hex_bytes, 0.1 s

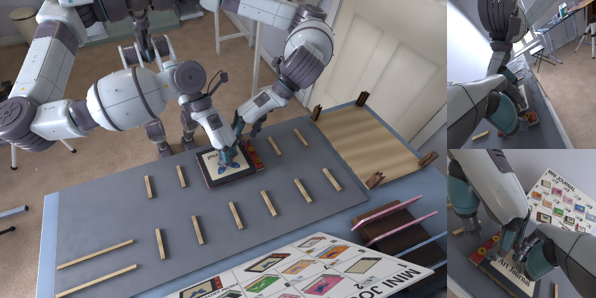R -18 601 430, 1 100 0, 50 0 -87, 0, tips 21 49 152, 33 69 154, 8 68 153. L 60 581 494, -9 99 -5, 88 10 46, 21, tips 22 -37 153, 33 -79 155, 9 -79 154. Base. Camera 1449, -2 80 60, 100 3 0

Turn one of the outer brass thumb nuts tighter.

800800800800800800FFF8008008008008008008008008007FF80B80680A7E6717D29800800800800800800800800800800800800
